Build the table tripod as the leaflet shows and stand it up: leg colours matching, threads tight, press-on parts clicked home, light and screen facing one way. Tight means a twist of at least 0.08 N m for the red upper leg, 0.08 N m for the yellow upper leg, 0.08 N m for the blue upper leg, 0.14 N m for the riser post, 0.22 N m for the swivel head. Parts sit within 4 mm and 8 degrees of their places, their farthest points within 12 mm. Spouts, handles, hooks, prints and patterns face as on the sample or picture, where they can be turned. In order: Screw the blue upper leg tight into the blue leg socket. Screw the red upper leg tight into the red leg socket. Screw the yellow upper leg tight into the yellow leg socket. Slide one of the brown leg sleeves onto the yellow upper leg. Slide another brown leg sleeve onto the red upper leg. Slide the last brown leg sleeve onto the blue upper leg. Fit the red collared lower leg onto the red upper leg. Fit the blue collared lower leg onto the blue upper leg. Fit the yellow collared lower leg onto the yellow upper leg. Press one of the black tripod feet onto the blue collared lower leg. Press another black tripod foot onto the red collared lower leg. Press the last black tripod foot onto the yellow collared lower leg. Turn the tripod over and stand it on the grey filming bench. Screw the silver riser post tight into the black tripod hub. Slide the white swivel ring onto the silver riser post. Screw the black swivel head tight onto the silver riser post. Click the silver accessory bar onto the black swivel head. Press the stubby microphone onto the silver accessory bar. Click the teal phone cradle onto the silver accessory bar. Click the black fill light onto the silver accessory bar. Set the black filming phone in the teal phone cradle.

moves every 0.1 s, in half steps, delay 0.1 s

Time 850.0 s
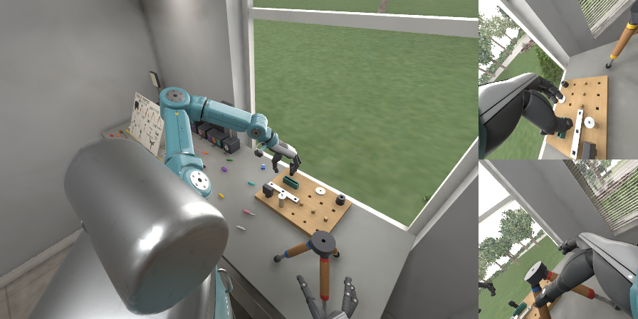C541 R546656306508508599600500492096t516487623i524606624m507606625e506657191 L536652408500600500400500500046t515483624i523423625m506423625e443581413

hold
hold
hold
hold
hold
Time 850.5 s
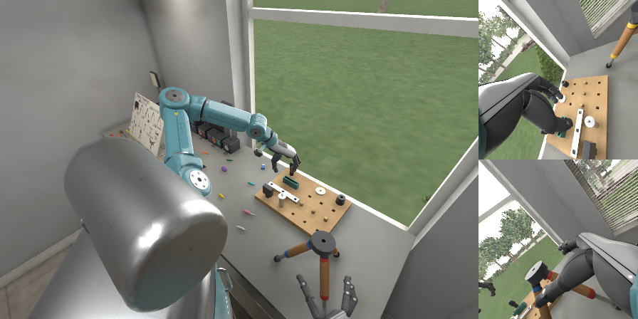C541 R545656307508509599600500492096t516487623i524606624m507606625e506657191 L535652409500600500400500500046t515484624i523423625m506423625e443581413

hold
hold
R504500510t500505501i500492501m500494500 L500506500500492500500
R511500523 L500514500500482500500
R515502538i500494501m500494501 L500524500500468500500
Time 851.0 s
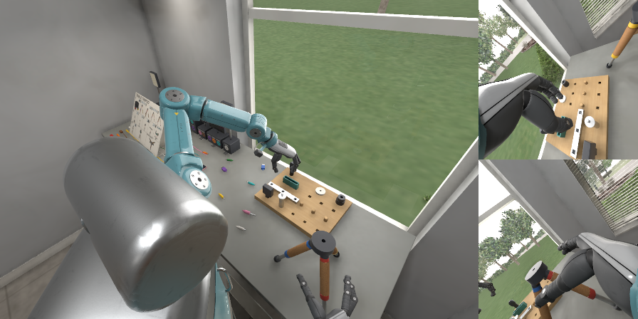C541 R546656308508509599600500492096t516489623i524604625m506605625e506657192 L535653409500600500400500498046t515484624i523423625m506423625e443581413

R518502550t499503501i500499500m500498501 L500534497500456500500
R519504560t500510502i500496501m500495501 L500548497499442501500
R517504567t500504500i500499500m500498500 L503558500500434500500
R515504567t500506501i500497501m500497500 L504564501501438499500
R509504561t500515501i500492501m500493500 L504568499501448499500
